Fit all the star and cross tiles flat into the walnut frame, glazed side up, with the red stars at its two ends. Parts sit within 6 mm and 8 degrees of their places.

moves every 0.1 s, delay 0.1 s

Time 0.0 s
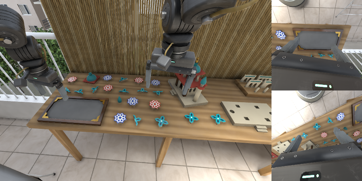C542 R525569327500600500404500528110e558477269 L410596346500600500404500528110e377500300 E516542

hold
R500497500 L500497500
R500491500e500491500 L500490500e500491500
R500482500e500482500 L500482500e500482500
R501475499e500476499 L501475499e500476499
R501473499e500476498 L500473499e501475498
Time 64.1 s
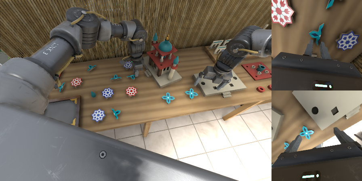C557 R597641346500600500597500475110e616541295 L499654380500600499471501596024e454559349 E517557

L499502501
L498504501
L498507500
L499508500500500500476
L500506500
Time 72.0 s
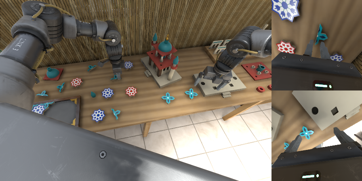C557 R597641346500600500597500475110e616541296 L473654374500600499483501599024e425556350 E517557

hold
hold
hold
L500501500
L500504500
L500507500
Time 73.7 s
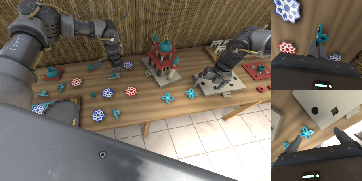C557 R597641346500600500597500475110e616541295 L469649371500600500483500599011e417551349 E517557

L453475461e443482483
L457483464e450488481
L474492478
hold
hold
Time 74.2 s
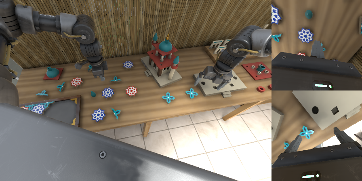C557 R598640346500600500597500475110e617540296 L452638357501600500483500599000e399544342 E517557

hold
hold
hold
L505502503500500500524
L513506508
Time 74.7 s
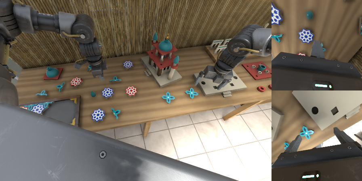C557 R597640346500600500597500475110e617540295 L452639357500600499483501599000e400544343 E517557

L525514515500501500500e528506512
L534522520500502500500e540510515
L537525522500502500500
L535524521500502500500
L526518516
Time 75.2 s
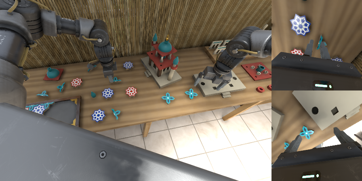C557 R597641346500600500597500475110e616541295 L466649366500600499485501599024e418552349 E517557

L516513510501501500500
L507509504
L502505501
L500503500
hold
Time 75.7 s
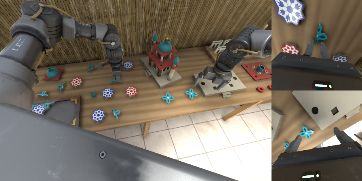C557 R597641346500600500597500475110e616541296 L472655369500600499486501599024e424555350 E517557

hold
hold
L500501500
L501503499
L501507499
L500508500500500500476
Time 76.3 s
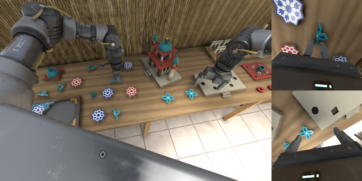C557 R597641346500600500597500475110e616541296 L473656369500600499486501599024e424556350 E517557

L500506500
hold
hold
hold
hold
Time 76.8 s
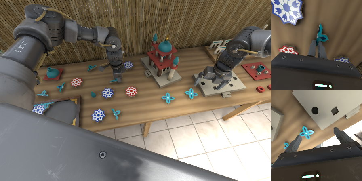C557 R597641346500600500597500475110e616541296 L473658369500600499486501599009e424557350 E517557

R502500499 L499499500
R510500497 L499493500
R519500494 L499486499
R523500493 L495480495
R521500493 L488475490
R513500496 L474471480
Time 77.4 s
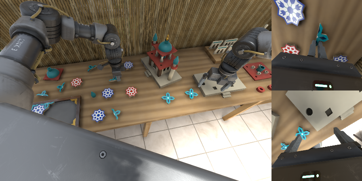C557 R605642343500600500597500475110e621541292 L471652368500600500486500599009e419552349 E517557

L461471471e454477488
L453476464
L451482461499499500500
L451491460
L450496461
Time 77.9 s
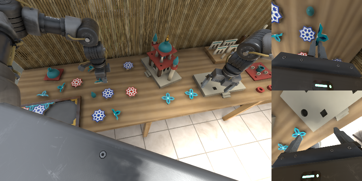C557 R607642343500600500597500475110e622542292 L450640352501600500486500599009e394546340 E517557

L450500460499499500500
L449500460
L450501460500499500500e451503457
L451500461e454503453
L451500461
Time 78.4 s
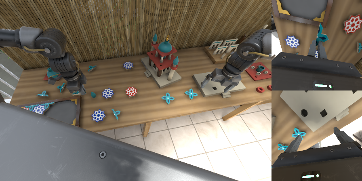C557 R607642343500600500597500475110e622541291 L424640332501600500484500599009e367547318 E517557

L451500462
R500500499 L451500461499499501500
L451500461
L451500461500499500500
L451502460e477500416
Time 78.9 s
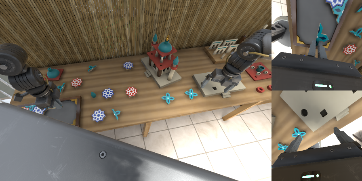C557 R607642343500600500597500475110e622541291 L399640312501600499483501599009e347553281 E517557

L451507461500499500500e487486425
L450512462500499501500e494480432
L453517465e499487439
L460519469e502496451
L471518478
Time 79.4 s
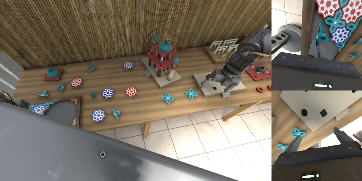C557 R607642343500600500597500475110e622541291 L374646293501600499482501598009e344547247 E517557

L482514487
L492509494
L498505498
hold
hold
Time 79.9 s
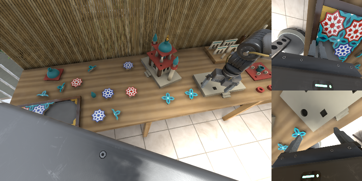C557 R607642343500600500597500475110e622541291 L367652287501600499482501598009e344548242 E517557

hold
L501501500500499500500
L502502500
L502503500
L501504500
L500505500
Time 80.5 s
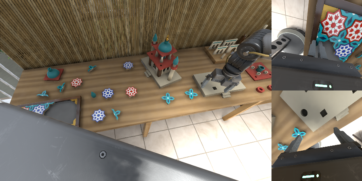C557 R607642343500600500597500475110e622541291 L368653287501600499481501598009e344548243 E517557

L500505500
L500505500
L500505500
L500504500
L500503500
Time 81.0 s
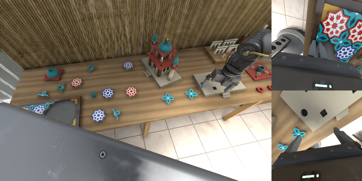C557 R607642343500600500597500475110e622541291 L368655287501600499481501598009e344549244 E517557

L500502500500500500510
L501501500500500500509
hold
hold
hold
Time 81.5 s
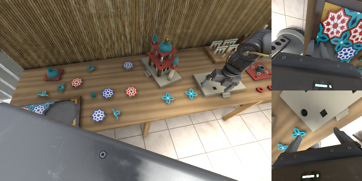C557 R607642343500600500597500475110e622541291 L368656287501600499481501598018e344550245 E517557

hold
L500493500
L500486501500500500540
L504480505500501500540e500496498
L511476511500501500540
L522472523500503500540
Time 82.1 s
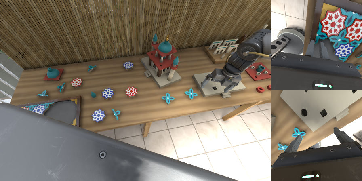C557 R607642343500600500597500475110e622541292 L369650289501600500482500598032e344547245 E517557

L532470533500504500530
Re500500500 L538471539500505501500e500489561
L542474540499505500500e505491569
L547484538499505500500e509504572
L548494537500505500500
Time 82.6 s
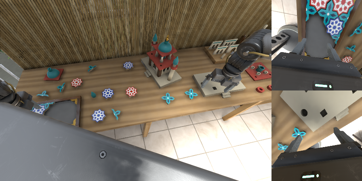C557 R607642343500600500597500475110e622541291 L387636306500600499489501599070e345545274 E517557

L547500535500506500500
L548501535500506499500
L549501532500505499500e530514565
L550500530500505500500e536506563
L551498529500505500500e541497561
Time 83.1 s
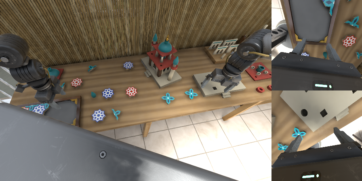C557 R607642343500600500597500475110e622541291 L412635324501600499499501600070e359553308 E517557

L552502526500506500500e546491558
L553511525500506500500e551487555
L553522523500505500500e556489551
L554528521500505500500e560499545
L554529520501505500500
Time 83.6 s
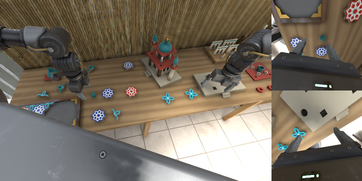C557 R607642343500600500597500475110e622541291 L439641337500600499508501600070e387550336 E517557

L551526516501505499500
L546523513500505499500
L534519509
L522515505
L510509502501501500500
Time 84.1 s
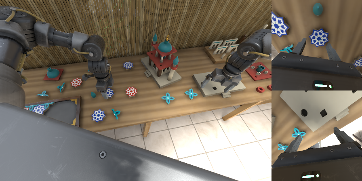C557 R607642343500600500597500475110e622541291 L461653344500600499516501599070e408558346 E517557

L502505501
hold
hold
hold
hold
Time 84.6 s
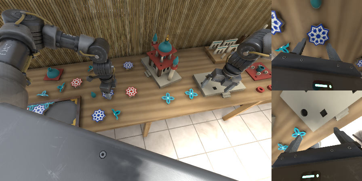C557 R607642343500600500597500475110e622541291 L463655345500600500517500599070e409558346 E517557

L500502499
L500504499
L500507499
L500508500500500500476
L500506500
hold
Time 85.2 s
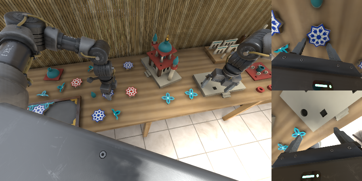C557 R607642343500600500597500475110e622541291 L463658344500600499517501599067e409561346 E517557

hold
hold
hold
L500499500
L500493500
L500486500
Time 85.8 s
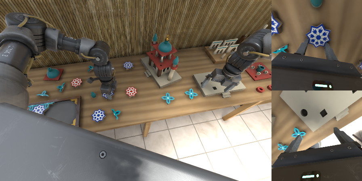C557 R607642343500600500597500475110e622541291 L463658344500600499517501599054e409560346 E517557

L500479500e496483501
L500475500e497480501
L500471499e496480500
L499470499e494481499
L491476498e489482497
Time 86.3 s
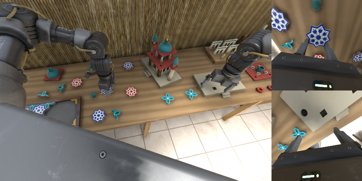C557 R607643343500600500597500475110e622542292 L462646344500600500517500599054e407552346 E517557

Re501501499 L480482495e480480493
L461489491e464481485
L445496485e447490474
L436500480e438499465
L434501477e436504457
